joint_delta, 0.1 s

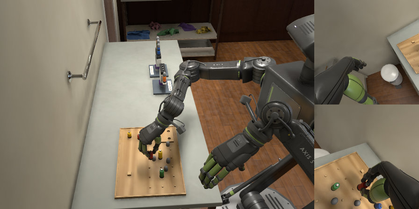R joints 79 34 -81 95 50 -71 57, 578 -109 105, 1 -1 -100, 99 14 1, 10, tips 15 32 124, 24 58 126, 6 56 125, -10 41 57, -22 42 51. L joints 99 54 -61 114 78 -102 55, 456 225 335, 0 0 -100, -100 0 0, 96, tips 15 12 123, 21 -106 124, 4 -106 125, -13 -107 122, -28 -104 102. Torso joints 340. Base. Camera 758 646 949, -21 -76 -61, -96 28 -1

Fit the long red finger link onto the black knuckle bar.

R520589508573535489488490t502519493i498488496m500492496r499501499l500500501 L499500500500499501500500 B500500500
